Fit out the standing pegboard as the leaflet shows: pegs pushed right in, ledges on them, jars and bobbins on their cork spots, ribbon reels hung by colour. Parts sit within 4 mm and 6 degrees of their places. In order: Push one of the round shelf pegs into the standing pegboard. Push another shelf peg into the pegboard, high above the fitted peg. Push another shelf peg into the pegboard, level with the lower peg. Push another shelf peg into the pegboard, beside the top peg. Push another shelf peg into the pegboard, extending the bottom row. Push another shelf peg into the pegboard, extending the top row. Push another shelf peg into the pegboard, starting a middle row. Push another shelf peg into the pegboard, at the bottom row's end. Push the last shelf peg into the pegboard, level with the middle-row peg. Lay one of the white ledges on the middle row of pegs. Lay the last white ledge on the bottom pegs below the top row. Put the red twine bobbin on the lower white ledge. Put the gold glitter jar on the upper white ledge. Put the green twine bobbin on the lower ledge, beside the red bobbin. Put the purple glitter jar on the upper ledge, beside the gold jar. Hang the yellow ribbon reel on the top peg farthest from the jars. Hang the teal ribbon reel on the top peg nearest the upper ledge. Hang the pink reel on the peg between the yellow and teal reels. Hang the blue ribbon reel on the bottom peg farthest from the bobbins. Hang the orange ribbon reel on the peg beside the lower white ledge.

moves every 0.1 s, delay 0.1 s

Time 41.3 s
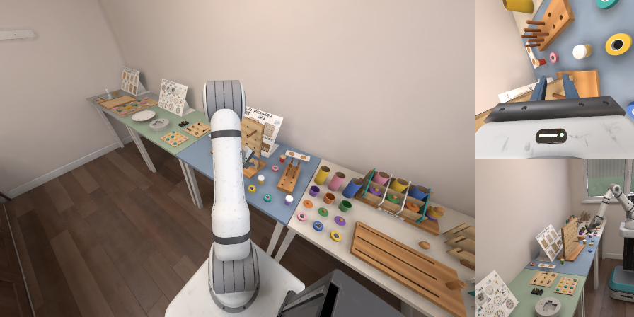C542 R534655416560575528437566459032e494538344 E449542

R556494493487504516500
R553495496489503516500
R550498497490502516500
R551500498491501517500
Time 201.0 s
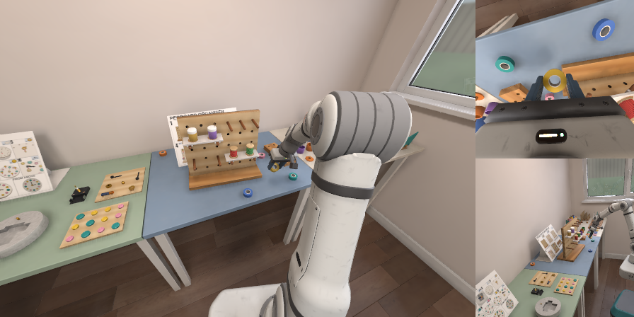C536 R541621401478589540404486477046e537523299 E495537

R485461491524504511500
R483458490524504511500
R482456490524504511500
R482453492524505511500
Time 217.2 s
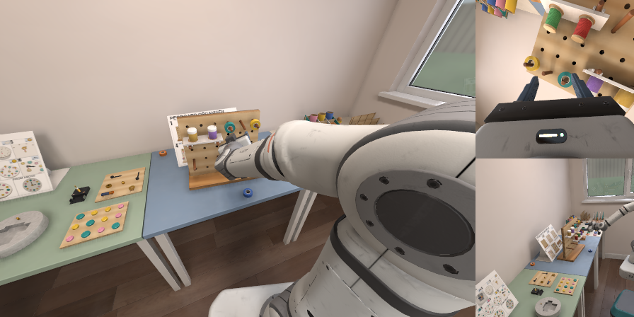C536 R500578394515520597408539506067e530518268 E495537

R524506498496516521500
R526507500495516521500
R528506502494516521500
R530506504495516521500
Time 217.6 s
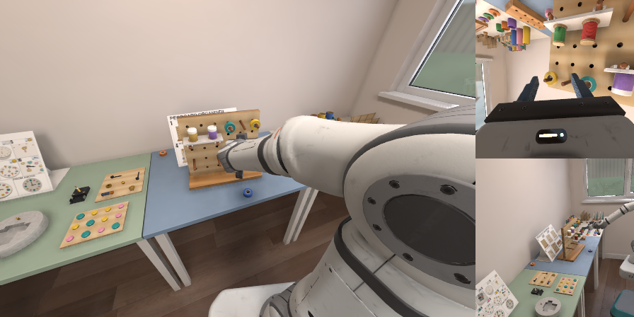C536 R512581394528534590404509527067e531518267 E495537

R532506506495516520500
R535506508494516520500
R536506510493516520500
R537506512493516520500
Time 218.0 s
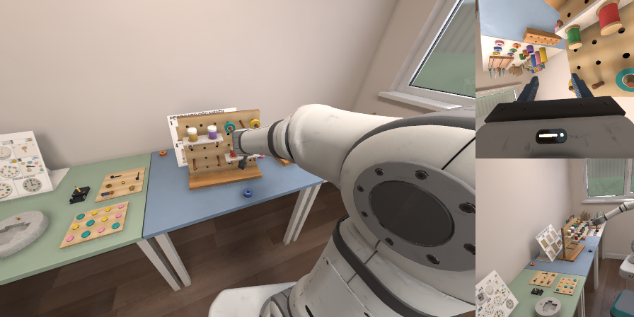C536 R527584397535551579414484549067e530518269 E495537

R538506515494517519500
R539506517494517519500
R537507519493517519500
R536507521493517519500
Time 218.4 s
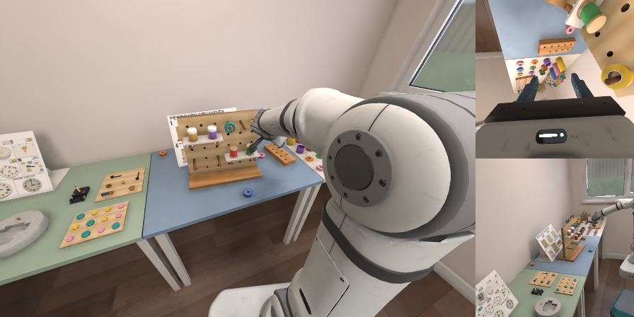C536 R543587405536568564437467570067e530518279 E495537

R534508524493518518500
R531509526493518518500
R526511528493518518500
R522513529493518518500
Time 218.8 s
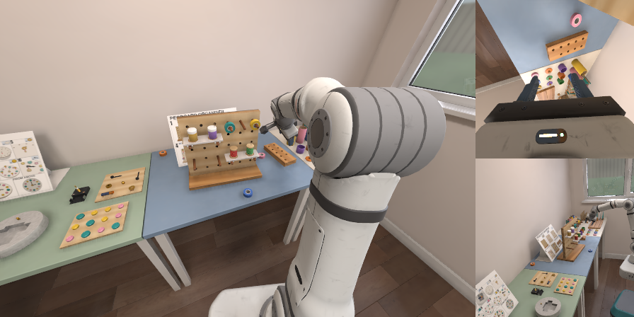C536 R557591416529583547468462587067e533523297 E495537

R517515530494518518500
R511517531494519517500
R504519532494519517500
R498523533494519517500
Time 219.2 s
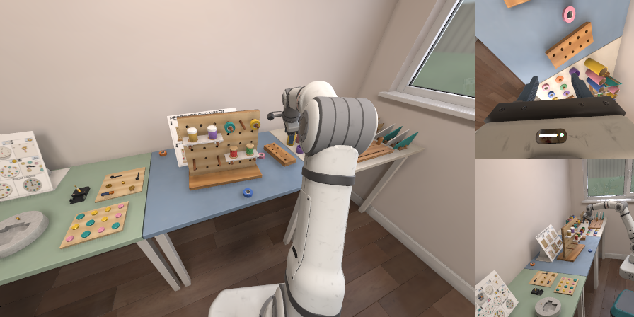C536 R562598429516593532504467594067e539533319 E495537

R492526533494520516500
R486529533495520516500
R480533534495520516500
R475535534495520515500
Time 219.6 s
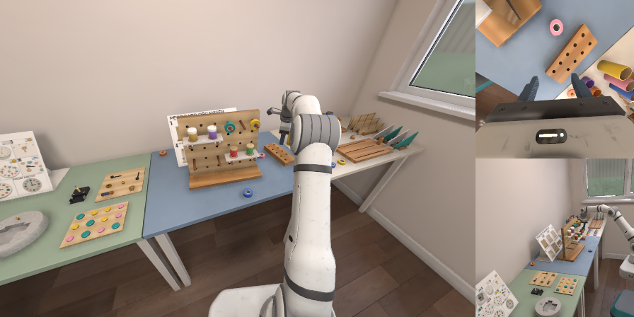C536 R555613446498598520543483589067e542550340 E495537

R469538533496520515500
R465540531497520514500
R468538527498518512500
R474535521499513509500
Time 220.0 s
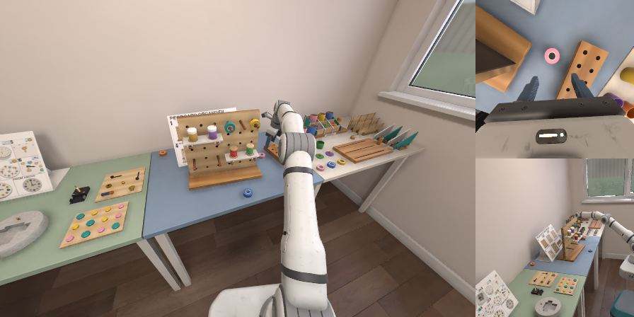C536 R543628457485597517566496575067e541570354 E495537

R483526513500508506500
R492516506
R498508502
R500503500500500500500
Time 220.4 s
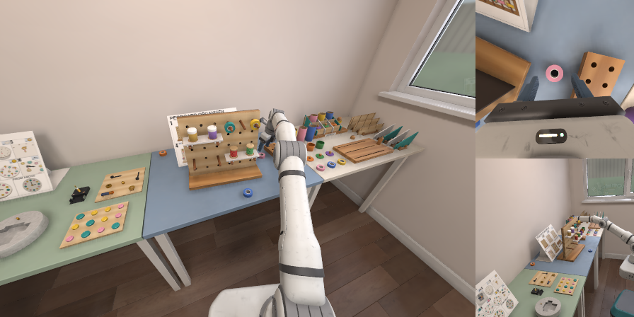C536 R538636461482597518571500570067e539576357 E495537

hold
hold
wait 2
R500502500
R500506500
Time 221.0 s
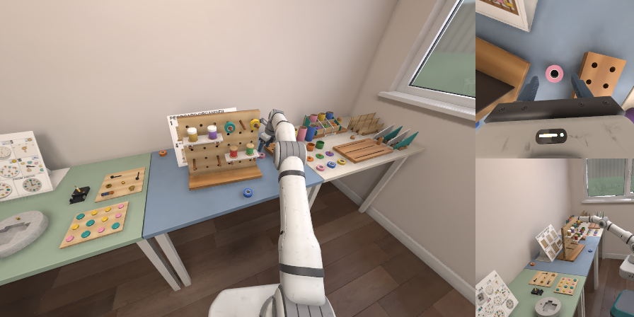C536 R538636461482597518571500570067e540576358 E495537

R499513500
R498517500
R498519500
R499519501
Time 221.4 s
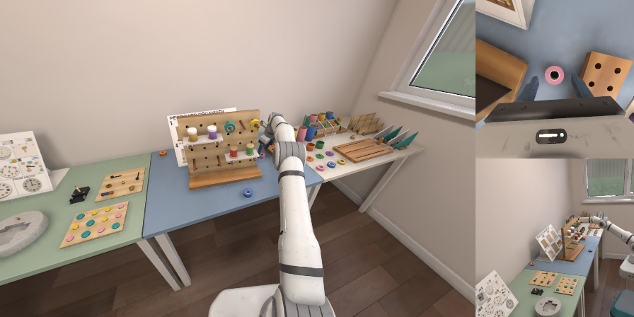C536 R538642461482597518571500570067e539578358 E495537

R499516501
R498513501
R499508500
R500504500
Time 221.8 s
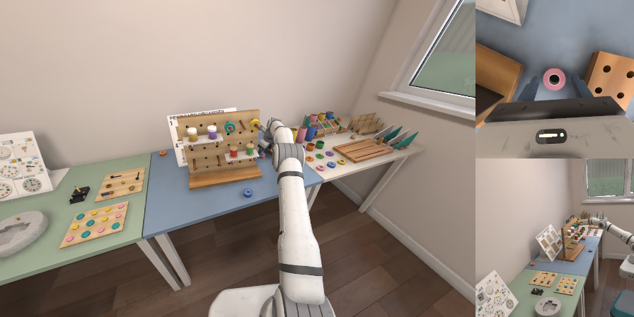C536 R537649461482597518571500570067e539580359 E495537

R500501500
hold
R500500500500500500460
R500500500500500500460
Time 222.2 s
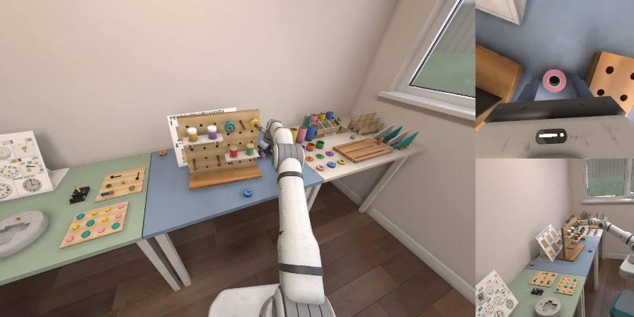C536 R537650462482597518571500570065e539580359 E495537

R500500500500500500460
R500500500500500500460
R500499500500500500460
R500499500500500500490
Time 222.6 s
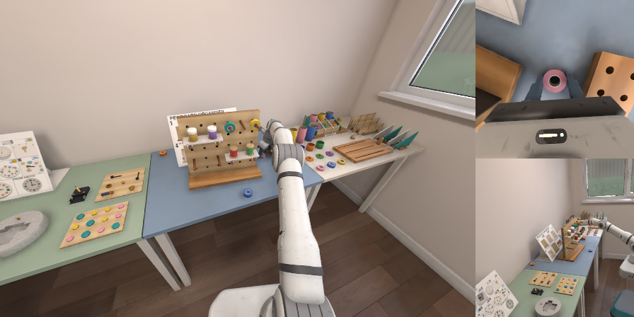C536 R537650462482597518571500570046e539580359 E495537

R500500499500500500490
R500500499500500500490
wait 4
R500496500
R500491500
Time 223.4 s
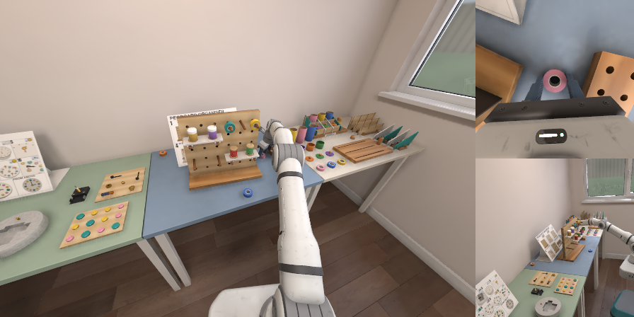C536 R537650461482597518571500570046e539580359 E495537

R501483499501499500500
R502476498502498500500
R505467493506495501500
R507460487510491501500
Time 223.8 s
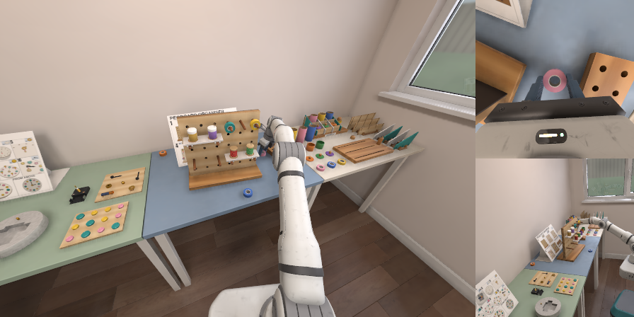C536 R538642461481596520569499572046e540572355 E495537

R510454477515488502500
R509454469518486502500
R507455461520486502500
R502458456521487501500
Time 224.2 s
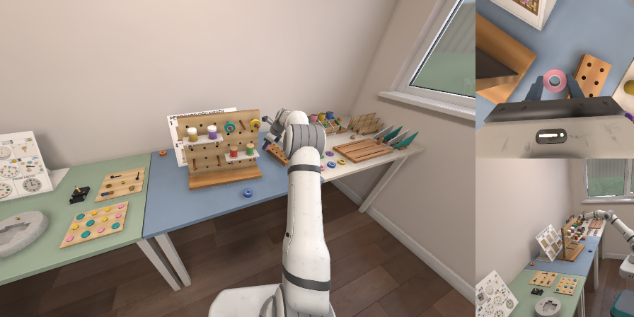C536 R541622450474588539555481581046e542546335 E495537

R498461453521488500500
R495463452521489500500
R491465452522490500500
R487467452523490499500
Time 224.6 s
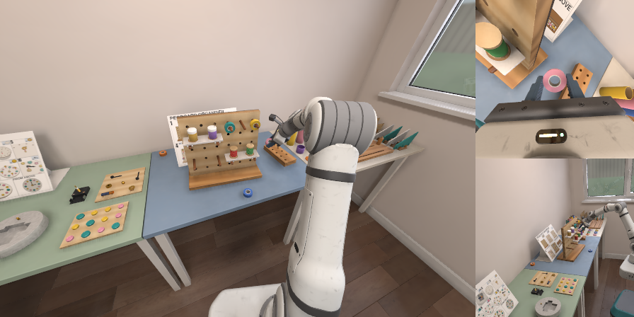C536 R539603428464569563540451577046e540527307 E495537

R483469454523491498500
R480471458523492497500
R476472461523493496500
R473473464524494495500
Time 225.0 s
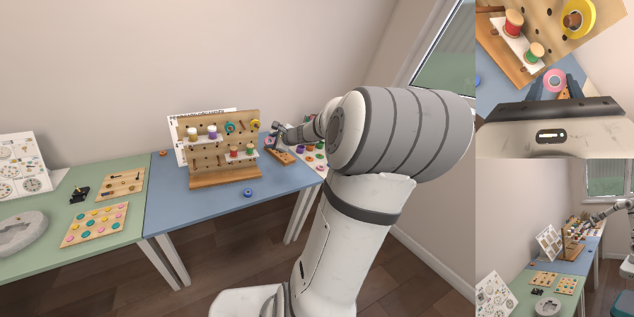C536 R532592411460549577530428562046e535519283 E495537

R470475470524494494500
R469477476524495494500
R469479482524495493500
R472482488524495492500
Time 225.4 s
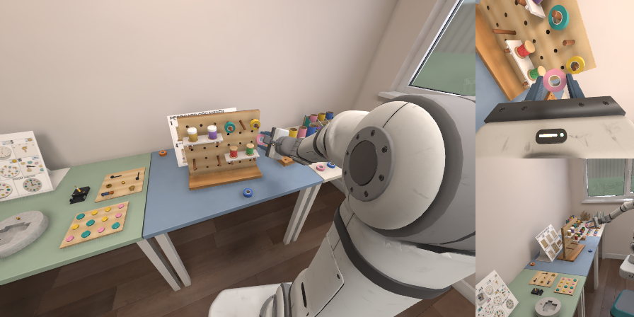C536 R517580398456520588517406530046e531518269 E495537

R476486495523496491500
R481490502521497491500
R486493508517497492500
R490496512512498495500
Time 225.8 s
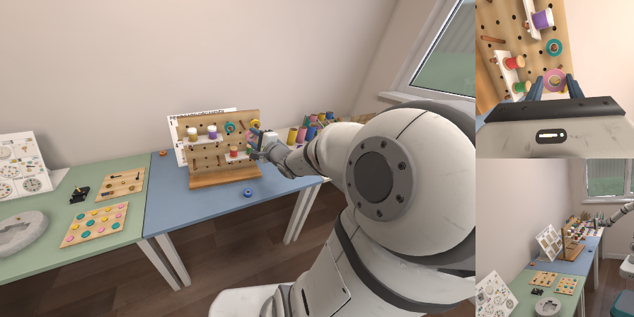C536 R509576398453499588503400501046e531518273 E495537

R494498513506499497500
R497499510
R499499504
hold
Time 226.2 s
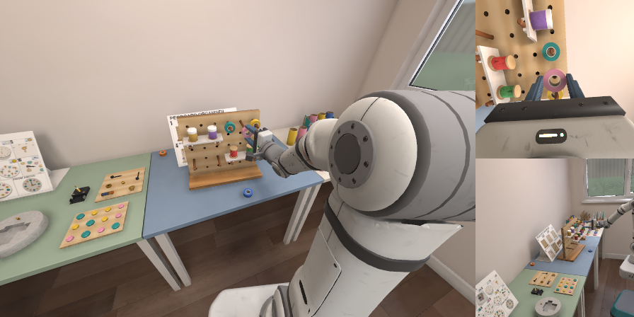C536 R507575402452496588501400496046e531518278 E495537

hold
hold
hold
R499500502
R498500505
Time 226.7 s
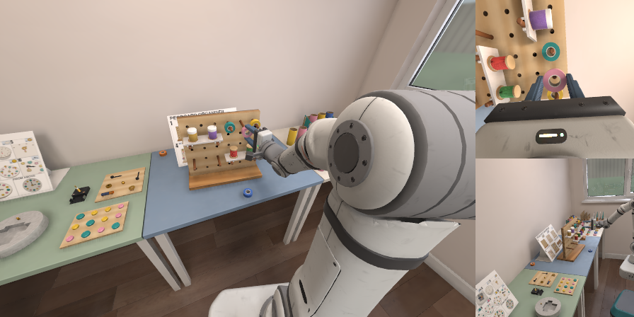C536 R507575402452496588501400496046e531518279 E495537

R497500510
R496500514501500501500
R495500517
R495499520
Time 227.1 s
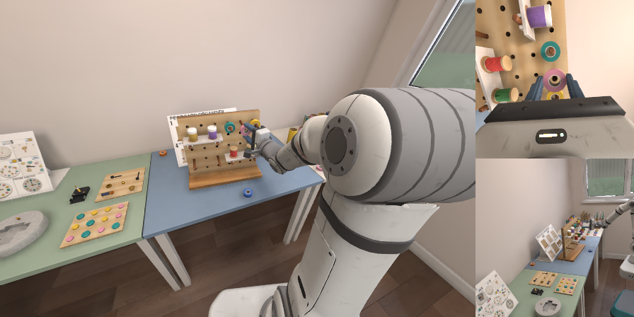C536 R505575408452495588502400495046e531519284 E495537

R495499519
R495500517
R496502514
R498502510
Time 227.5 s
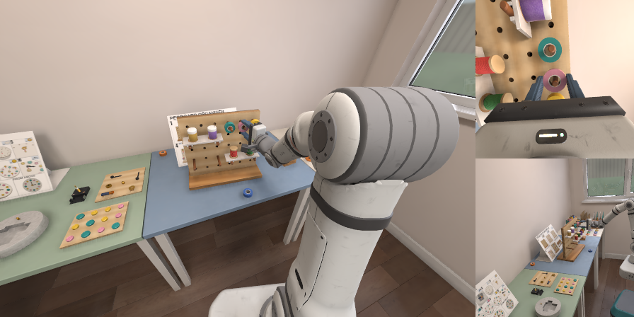C536 R503575416452495588502400495046e531521291 E495537

R499502505
R500501502
R500500501
hold
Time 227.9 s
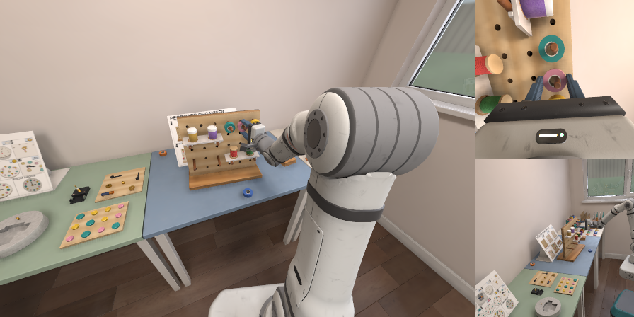C536 R503576417452495588502400495046e531521292 E495537

hold
hold
R500500500500500500515
hold
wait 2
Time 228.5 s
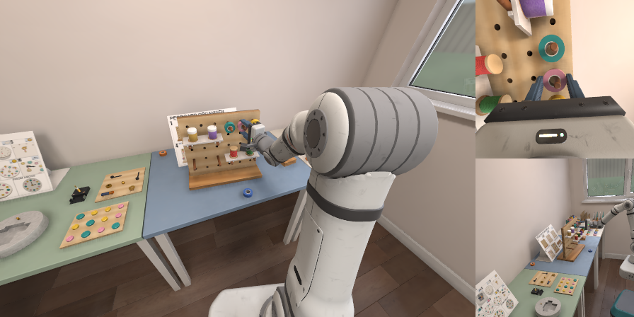C536 R503576417452495588502400495052e531521293 E495537

hold
hold
R501500497
R502500494
